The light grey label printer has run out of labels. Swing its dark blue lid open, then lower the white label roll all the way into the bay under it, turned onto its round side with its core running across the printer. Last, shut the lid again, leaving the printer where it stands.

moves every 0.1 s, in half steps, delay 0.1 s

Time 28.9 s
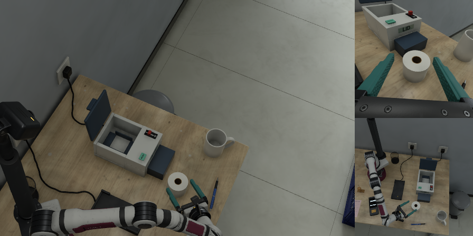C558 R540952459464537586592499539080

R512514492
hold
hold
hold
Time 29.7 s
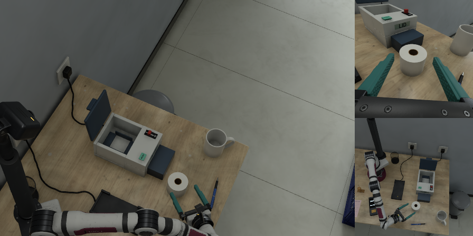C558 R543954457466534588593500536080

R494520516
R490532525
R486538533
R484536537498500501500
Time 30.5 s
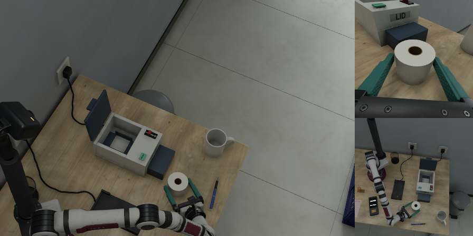C558 R538967469465534587593501537080

R497508509
hold
hold
R500500500
R500500500500500500460
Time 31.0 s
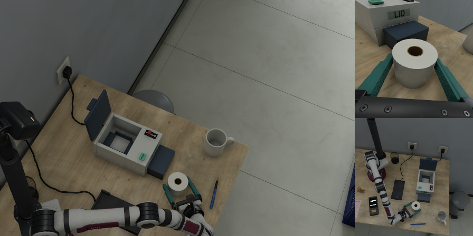C558 R537968471466534587593501536080

R500500500500500500460
R500500500500500500460
R500500500500500500490
R500500500500500500490
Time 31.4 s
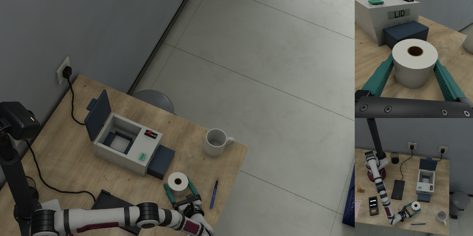C558 R537968471466534587593501536073

R500500500500500500490
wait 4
R500488500501498497500
R498474501499498496500
R498456501498494489500
R497444502495488482500
R495444503493480471500
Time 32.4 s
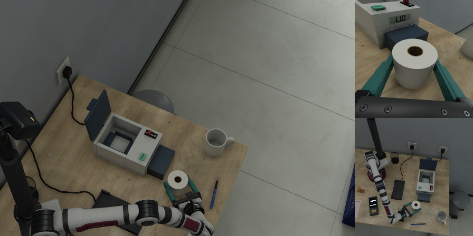C558 R537963471466536587592497538073

R493448507490472463500
R489456509490468456500
R484464513490466452500
R481468515490464452500
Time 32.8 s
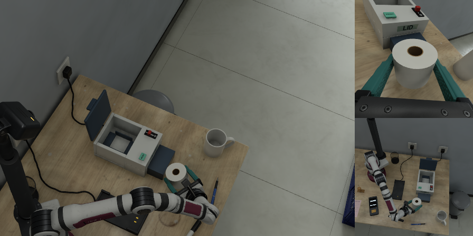C558 R535952473462552577580477555073

R478468514491462453500
R475468517491460453500
R473470520491460453500
R468472524492460455500
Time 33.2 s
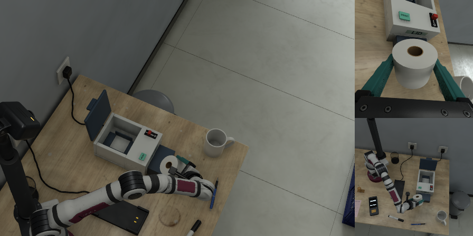C558 R530946476466571562549458576073

R464474526493460457500
R460476526491458458500
R457476529492456459500
R454476533494456458500
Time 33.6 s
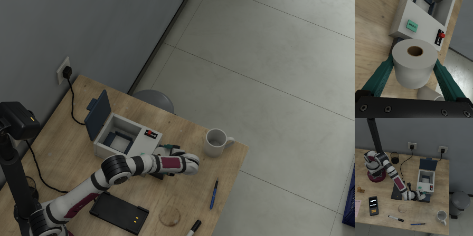C558 R523940481475584548509453588073

R451480535494456458500
R446482538493454461500
R443484540495452463500
R439490542495452463500
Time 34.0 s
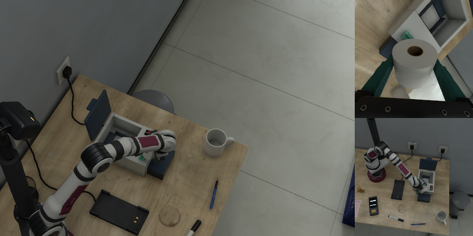C558 R512936489489592537465462586073

R434494546496452464500
R431500548496452464500
R429508549497452466500
R433514547497454471500
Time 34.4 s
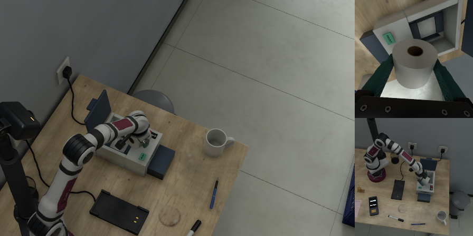C558 R498935499504595532428481567073

R438518541496458476500
R455516530498470482500
R473510518499482488500
R488504508
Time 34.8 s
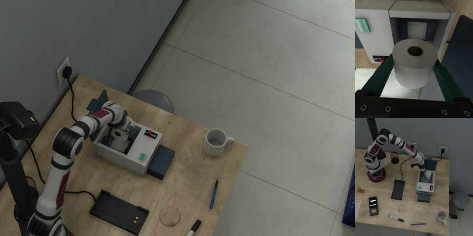C558 R485939508513594532410498543073

hold
hold
hold
hold
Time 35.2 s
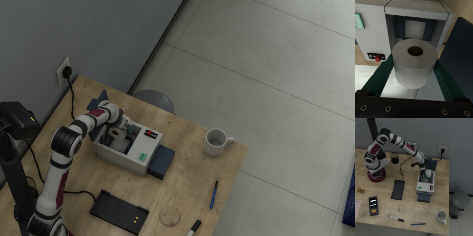C558 R484940509514594532408500540073

hold
R502500499
hold
R502500499
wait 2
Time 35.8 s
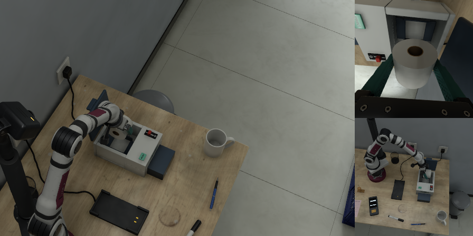C558 R484940509514594532408500540073

R500510500
R500524500
R497544499498500501500
R497558499
R500566500
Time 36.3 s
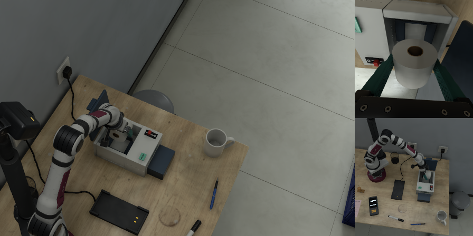C558 R484945509513594531408500540073

R500564500
R499554498
R499542498
R500534500
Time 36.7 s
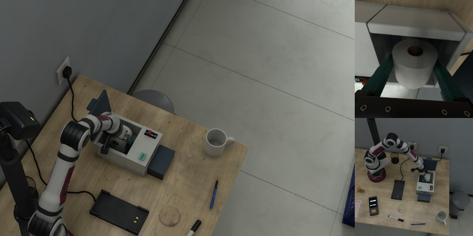C558 R484959509513594531408500540073

R500528500
R500518500
R500510500
R500504500
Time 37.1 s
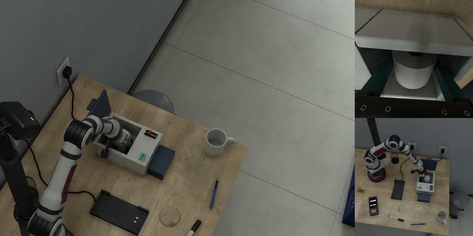C558 R484965509513594531408500540073

hold
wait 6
R500500500500500500510
hold
hold
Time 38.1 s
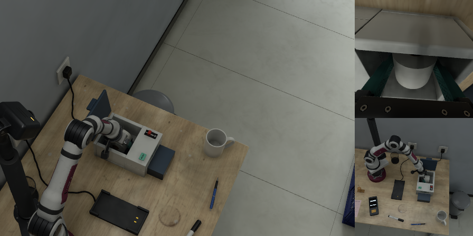C558 R484966509513594531408500540073

hold
hold
hold
R500486500
R500466500
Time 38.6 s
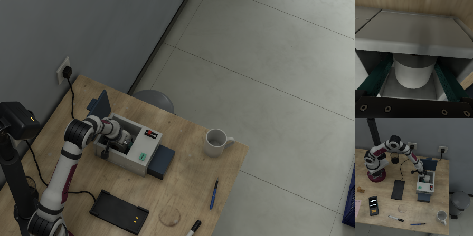C558 R484966509513594531408500540080

R500436500
R499410498
R501394494497500499500
R505386489494498499460
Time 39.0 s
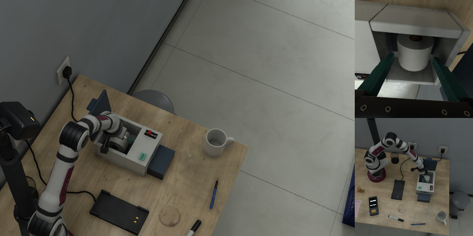C558 R484953508513594531408500540080

R503384483492498498460
R494384480490500499460
R474390486487500499460
R453400495484500498460
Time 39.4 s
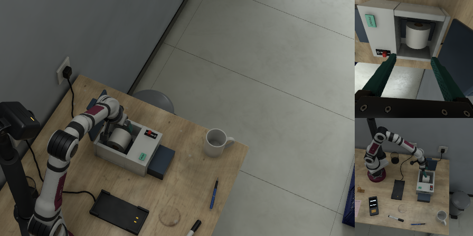C558 R484928505514595527408502540064

R430418506486500497460
R411438514488500496465
R399468521488500496500
R397500525489502498500
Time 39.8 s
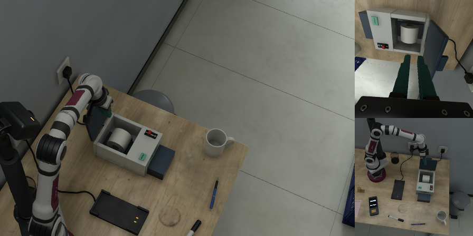C558 R470910506517597518408509539006

R407530523492502498500
R425548521494500499500
R449546514496500501500
R469532508
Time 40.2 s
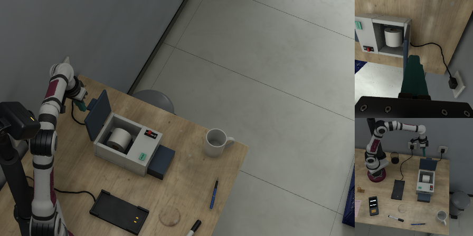C558 R451915510520597511409514540000

R485516503
hold
hold
hold
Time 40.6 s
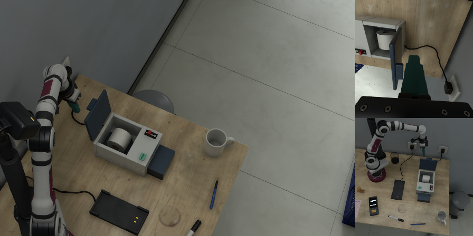C558 R447919511519598510409514540000

R508508497
R517514493
R530520487
R539518484
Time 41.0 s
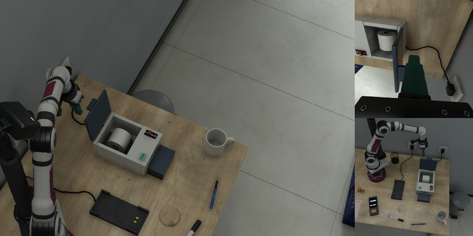C558 R449921510519598511409514539000

R551508479501500502500
R557496474502500503500
R565496471502500503500
R573502469501500504500
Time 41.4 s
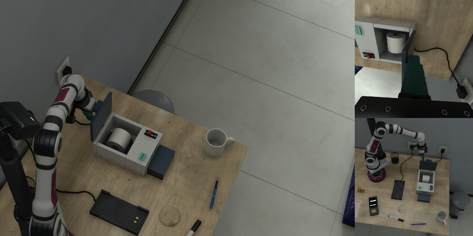C558 R461922506517598512409511540000

R574514468501500504500
R570526468502500503500
R565540471502500503500
R560550475501502504500
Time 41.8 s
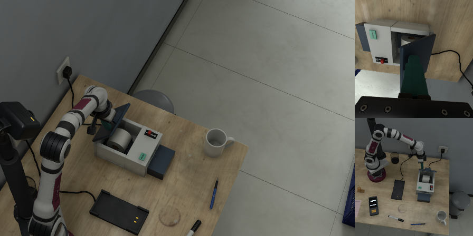C558 R476926499513598514408506539000

R551558479501502504500
R541560482502500503500
R527554487502500503500
R516544492
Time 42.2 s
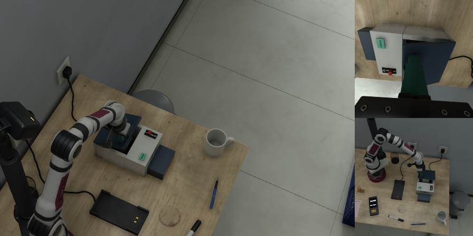C558 R486939494509598515408502540000

R509534496500500500500
R506526498501500502500
R503520498
R502514499
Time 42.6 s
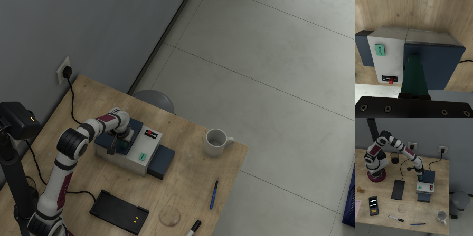C558 R488945494507599516408500540000

R502510499
R502508499
R500506500
R500506500
